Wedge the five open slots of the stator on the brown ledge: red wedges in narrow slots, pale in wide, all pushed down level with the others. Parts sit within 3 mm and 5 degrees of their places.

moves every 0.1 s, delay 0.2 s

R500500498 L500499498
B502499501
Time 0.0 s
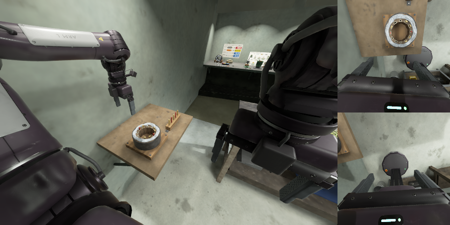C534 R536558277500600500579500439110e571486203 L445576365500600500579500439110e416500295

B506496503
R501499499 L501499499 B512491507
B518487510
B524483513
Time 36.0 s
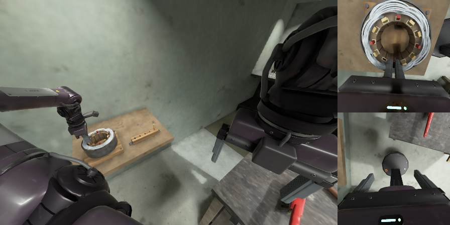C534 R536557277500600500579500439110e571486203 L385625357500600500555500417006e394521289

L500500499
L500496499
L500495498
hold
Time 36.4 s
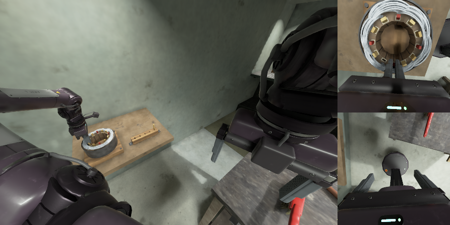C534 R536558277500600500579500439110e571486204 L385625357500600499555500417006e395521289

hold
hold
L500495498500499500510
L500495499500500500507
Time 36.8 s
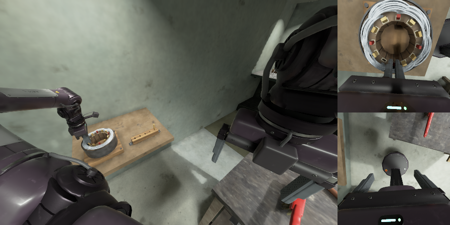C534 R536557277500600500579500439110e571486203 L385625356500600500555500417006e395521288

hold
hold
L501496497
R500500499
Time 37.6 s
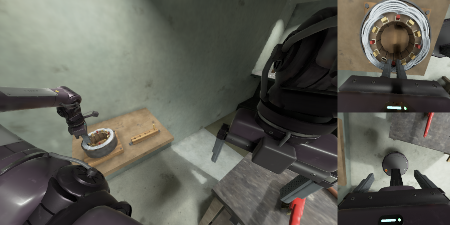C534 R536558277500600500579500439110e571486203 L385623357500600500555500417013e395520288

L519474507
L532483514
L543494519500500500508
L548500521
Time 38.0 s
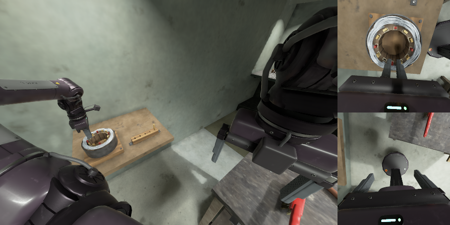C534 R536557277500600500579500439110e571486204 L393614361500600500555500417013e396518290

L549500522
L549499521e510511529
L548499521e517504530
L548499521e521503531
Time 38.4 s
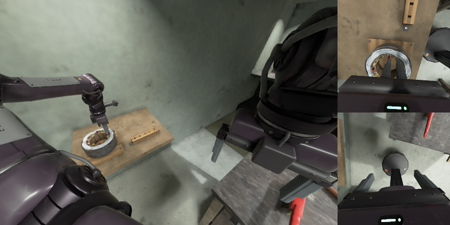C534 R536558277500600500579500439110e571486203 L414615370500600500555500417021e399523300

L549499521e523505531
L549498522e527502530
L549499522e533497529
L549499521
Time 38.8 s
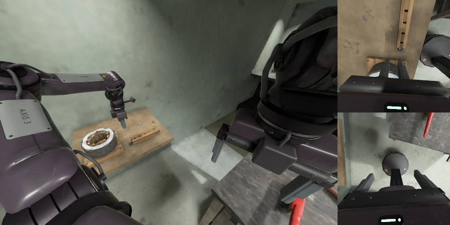C534 R536557277500600500579500439110e571486203 L435614380499600500555500417021e410523313

L549498521
L549498521
L548500521
L544505519
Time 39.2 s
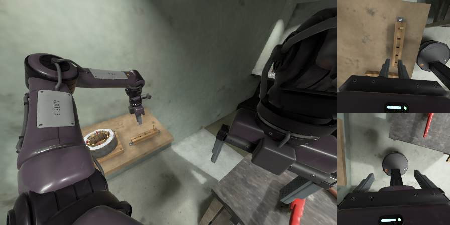C534 R536558277500600500579500439110e571486203 L457615390499600500555500417021e427521324

L537511515
L523518509
L509522503
L501522500
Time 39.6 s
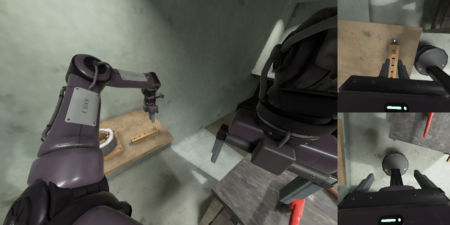C535 R536558277500600500579500439110e570486203 L472620397500600499555500417021e442524330

L499519499
L500516499
L500513499
L500507498
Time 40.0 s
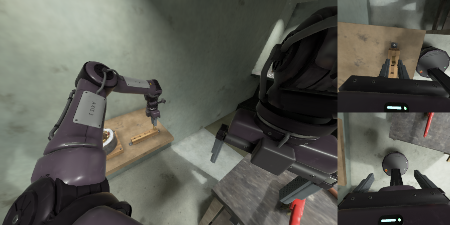C534 R536558277500600500579500439110e571486203 L473630397500600500555500417021e443529333

L500501498
hold
hold
L500498498500500500479
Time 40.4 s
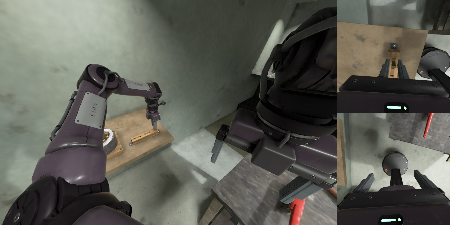C534 R536558277500600500579500439110e570486203 L473632397500600500555500417021e443530333

hold
hold
L500499499
hold
hold
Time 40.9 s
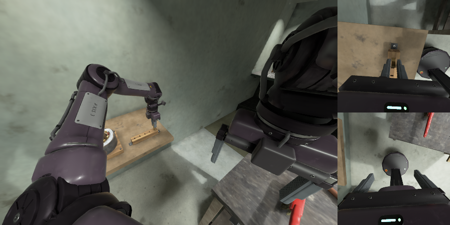C534 R536558277500600500579500439110e570486203 L473631397500600500555500417011e443530333

L500498498
L500493498
L500485498
L500473498
L500463498
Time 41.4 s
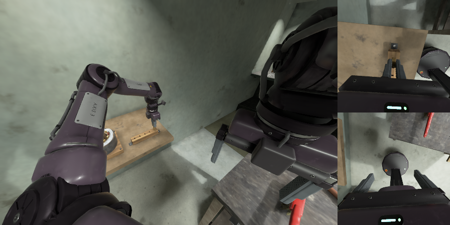C535 R536558277500600500579500439110e570486203 L473630397500600500555500417010e443529332

L497457497
L492455495500501500500
L481461491500503500500
L469469487500505500500
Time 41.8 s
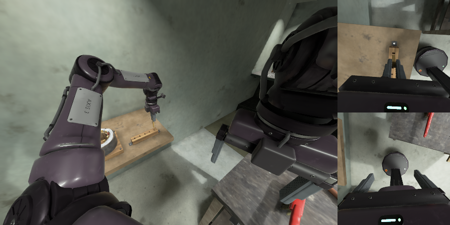C534 R536558277500600500579500439110e570486203 L472613397500600500555500417010e441520328

L458482483499507500500
L453492481499507501500
L452497480500507501500
L453499480500508501500
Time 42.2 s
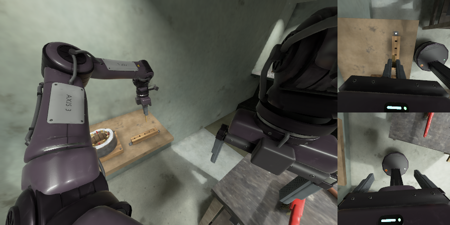C534 R536558277500600500579500439110e570486203 L457603392501600500548500412010e428516321

L453500479500508501500e472500480
L453499479500508500500e479494477
L452498479500508500500e482492477
L452498479500508501500
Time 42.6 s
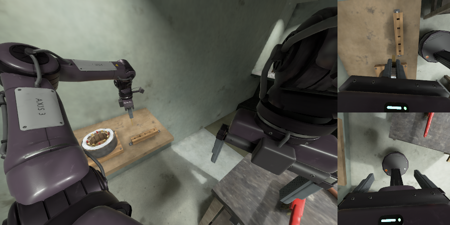C534 R536557277500600500579500439110e571486203 L436602383500600500537500407010e414515310

L452499480500508501500
L452500480500508501500
L452499480500508501500
L452499479500508500500
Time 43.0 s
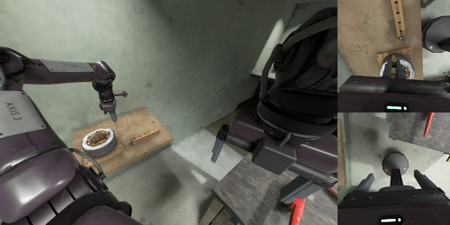C534 R536558277500600500579500439110e571486203 L415602376500600500525500403010e406513300

L452498479500508500500
L454500480500507501500
L461506484500506501500
L470513487500505500500
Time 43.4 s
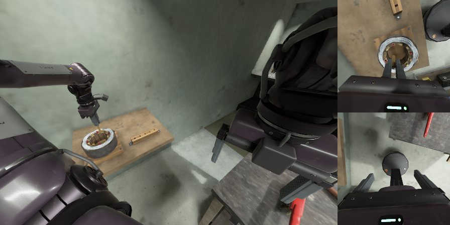C534 R536558277500600500579500439110e571486203 L394602367500600500513500401010e403511293

L483514492500503500500
L495512497
L500507499
hold
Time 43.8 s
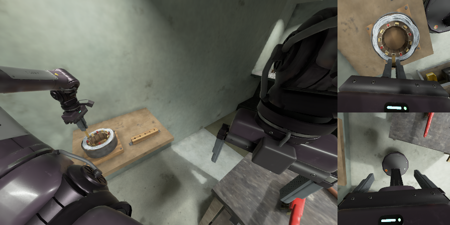C534 R536558277500600500579500439110e571486203 L383608363501600500506500400010e401513292

hold
hold
L499500497
L499502497
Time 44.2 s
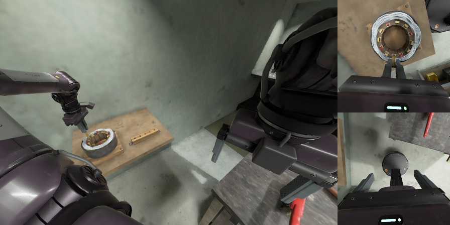C534 R536558277500600500579500439110e571486203 L383609363500600500506500400010e401514292

L500504498
L501507498
L500510498
L500512499
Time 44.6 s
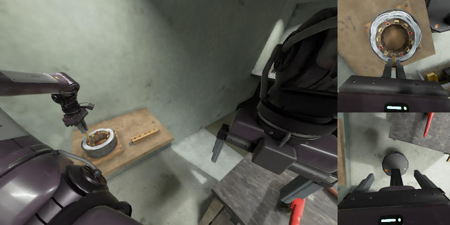C534 R536558277500600500579500439110e571486203 L382611363500600500506500400010e400515292

L500515498
L500517498
L500518498
L500518498
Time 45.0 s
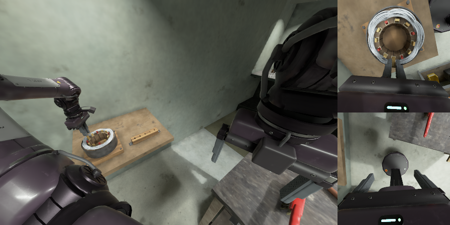C534 R536558277500600500579500439110e571486203 L382617363501600500506500400010e399518294

L500517498
L500517498
L500510498
hold
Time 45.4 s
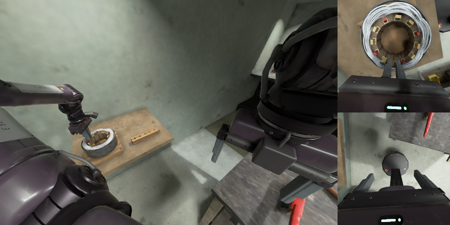C534 R536558277500600500579500439110e571486203 L382625363500600500506500400010e397521295

L501500498
L501495498
L501494498
hold
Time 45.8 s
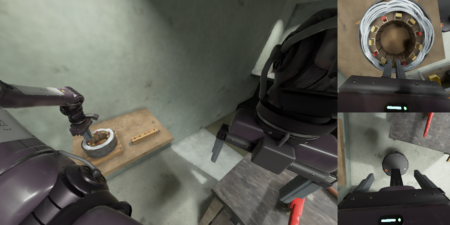C534 R536558277500600500579500439110e571486204 L382626363500600500506500400010e397521295

hold
hold
L500494498500500500510
L500494498500500500506
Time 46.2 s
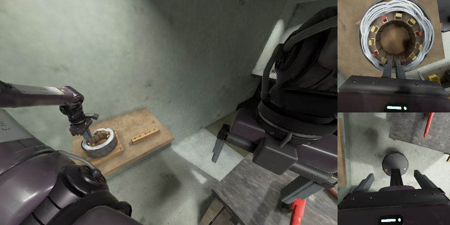C535 R536557277500600500579500439110e571486203 L383626362500600500506500400010e398521294

hold
hold
hold
hold
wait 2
